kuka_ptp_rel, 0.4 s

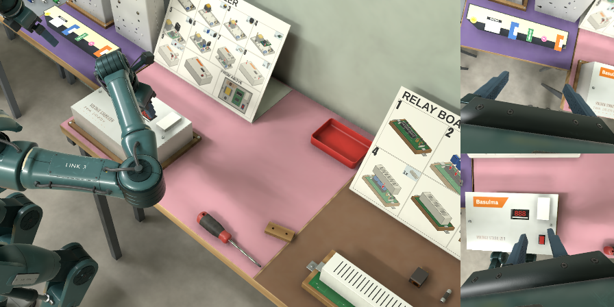R joints 86 61 -78 124 -103 86 48, 441 -219 174, 35 7 -94, 26 -97 2, 41. L joints 77 58 -67 126 -112 93 64, 447 219 183, 43 -1 -90, 0 -100 1, 110. Torso joints 317. Base. Camera -177 -1083 1214, 48 44 -76, 67 -74 0

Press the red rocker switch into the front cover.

R: PTP_REL {A1 -0.66, A2 -0.92, A3 -0.11, A4 2.34, A5 -5.99, A6 1.80, A7 14.89}
